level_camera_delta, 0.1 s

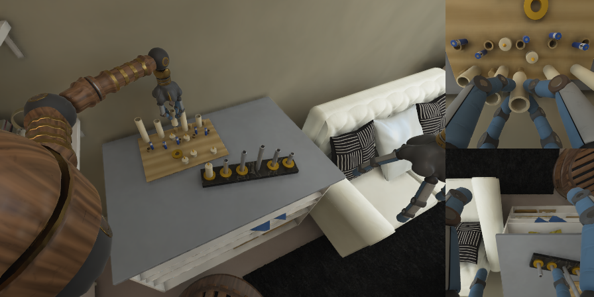R 519 527 302, 1 100 1, -93 1 38, 195, tips 0 -110 179, 109 0 179, 0 109 179, -109 0 179. L -252 666 775, 0 100 0, -39 0 -92, 25, tips 0 22 179, 22 -1 179, -1 -23 178, -23 0 178. Base. Head 22 50. Camera 805, 0 77 64, 100 0 0

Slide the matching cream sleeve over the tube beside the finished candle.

R500500500500500500500r500500500 L522463477500501500485t500489494i483501491m500517491r517500492 B500500500
